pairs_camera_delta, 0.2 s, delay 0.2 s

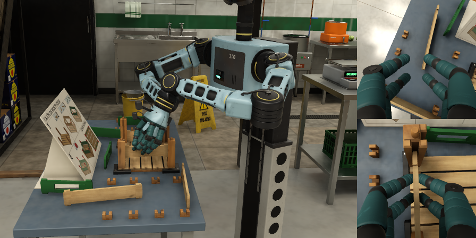R -153 116 1519, -51 82 26, -7 -34 94, 1, tips 19 -9 128, 19 8 129, -19 8 129, -19 -9 129. L -115 86 1254, -46 89 4, -46 -28 84, 21, tips 19 19 131, 19 -18 131, -19 -18 131, -19 18 131. Base. Camera 665, 2 -95 -30

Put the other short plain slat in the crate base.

R: position x=-1 y=+38 z=+13 rotation rx=-0.1 ry=-0.1 rz=-0.1 grip=-1 thumb thumb_x=+0 thumb_y=+23 thumb_z=-13 index index_x=+0 index_y=-37 index_z=-31 middle middle_x=+0 middle_y=-38 middle_z=-32 ring ring_x=+0 ring_y=+38 ring_z=-32 | L: position x=+0 y=+0 z=+0 index index_x=+0 index_y=+0 index_z=-1 middle middle_x=+0 middle_y=+0 middle_z=+0 ring ring_x=+0 ring_y=+0 ring_z=+0 | base forward=+0 left=+0 turn_left=+0.0
